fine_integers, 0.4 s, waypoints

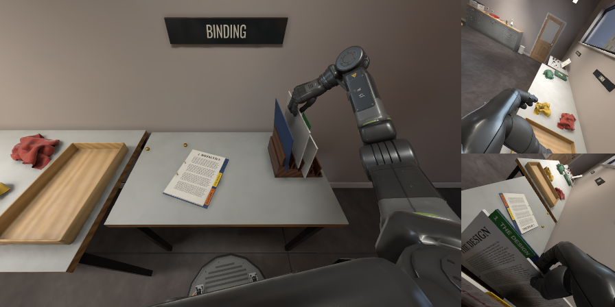R 565 -382 1104, 28 -11 -95, 14 99 -8, 0, tips 15 40 124, 23 54 125, 6 54 125, -10 40 63, -20 38 55. L 237 466 1393, 84 28 -47, 34 -94 6, 96, tips 15 12 123, 21 -106 124, 4 -106 125, -13 -107 122, -28 -104 102. Base. Head -10 48. Camera 69 -14 1464, 66 -12 -74, -17 -98 0
56488,-38210,110412,1841,28429,-1390,0,1522,4039,12393,2264,5412,12506,646,5371,12505,-985,3982,6281,-2047,3805,5481,23654,46598,139294,-25440,-4923,-15334,9600,1501,1198,12309,2112,-10565,12424,394,-10619,12530,-1257,-10691,12154,-2816,-10439,10221,0,0,0,-1751,8372

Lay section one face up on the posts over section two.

56700,-36920,120534,1870,28422,-1385,0,2137,7944,10069,1894,3494,11597,415,3426,11329,-1000,3994,6289,-1990,3811,5447,23628,46607,139287,-25441,-4920,-15333,9600,1501,1194,12310,2112,-10562,12425,394,-10616,12531,-1257,-10692,12153,-2816,-10437,10222,-1,1,1,-1744,8370
